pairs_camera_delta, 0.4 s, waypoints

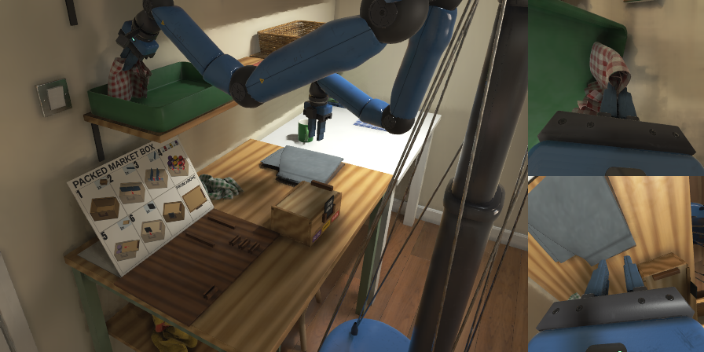R 191 -150 1534, -1 88 48, 68 36 -64, 30. L -390 -316 1175, -58 48 66, -63 -78 1, 7. Base. Camera 815, 0 -88 -48

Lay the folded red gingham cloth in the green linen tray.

R: position x=+0 y=+0 z=+0 | L: position x=+52 y=+64 z=-7 rotation rx=-4.7 ry=+3.4 rz=-6.3 grip=-1 | base forward=+0 left=+0 turn_left=+0.0
